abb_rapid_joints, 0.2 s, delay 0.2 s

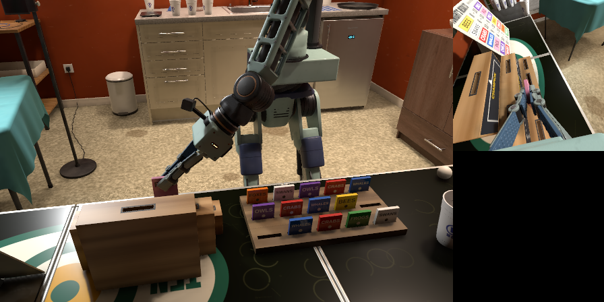R joints 10 57 -24 93 124 -28 120, 495 -442 161, -3 -71 -70, -100 3 1, 8. Torso joints 374. Base. Camera 1135 -416 596, -85 15 -50, 18 98 -2
MoveAbsJ [10.0,57.2,-23.9,92.6,124.2,-27.7,119.9], vmax, fine, tool0;
g_MoveTo 7.7;
Set_torso [373.8];
Set_base [0.0,0.0,0.0];

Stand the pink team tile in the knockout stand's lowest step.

MoveAbsJ [23.6,61.4,-19.9,80.2,124.8,-26.9,108.9], vmax, fine, tool0;
g_MoveTo 0.0;
